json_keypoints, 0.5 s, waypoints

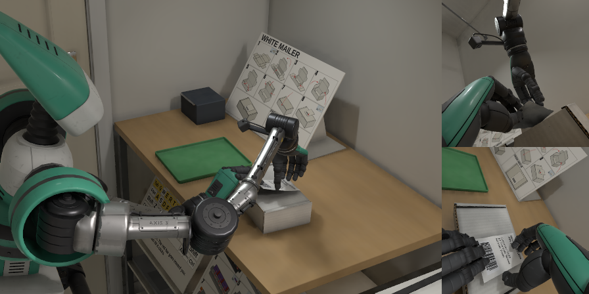R 674 -40 927, -6 -4 -100, 72 69 -7, 45, tips 15 17 125, 21 77 126, 4 77 125, -13 78 122, -27 80 109. L 612 -22 920, 96 12 -24, -24 -2 -97, 0, tips 15 -41 124, 21 -53 126, 4 -52 125, -12 -49 121, -27 -50 109. Base. Camera -95 -1323 1834, 37 80 -48, 91 -41 2
{"right": {"points": [681.3, -34.6, 1046.9, 650.6, -62.3, 929.7, 697.7, -17.3, 924.9], "thumb": [15.0, 16.6, 124.5], "index": [20.8, 76.9, 125.6], "middle": [4.3, 77.0, 125.3], "ring": [-12.6, 77.7, 121.8], "little": [-27.0, 80.1, 109.0]}, "left": {"points": [497.0, -37.0, 949.2, 610.0, -22.2, 910.3, 614.9, -21.9, 929.7], "thumb": [15.1, -40.9, 123.8], "index": [20.9, -53.2, 125.5], "middle": [4.2, -51.6, 124.9], "ring": [-11.9, -49.1, 121.2], "little": [-27.3, -49.5, 109.2]}, "base": [0.0, 0.0, 0.000]}

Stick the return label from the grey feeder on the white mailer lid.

{"right": {"points": [681.7, -33.2, 1011.0, 651.3, -60.6, 893.5, 698.6, -15.4, 889.0], "thumb": [15.0, 16.1, 124.4], "index": [20.9, 77.1, 125.4], "middle": [4.3, 76.7, 125.2], "ring": [-12.7, 77.6, 121.7], "little": [-27.0, 79.9, 109.0]}, "left": {"thumb": [15.4, -47.1, 121.8], "index": [20.6, -49.0, 123.7], "middle": [4.4, -48.0, 123.1], "ring": [-12.1, -48.7, 121.2], "little": [-27.1, -50.3, 109.1]}, "base": [0.2, -0.1, 0.000]}
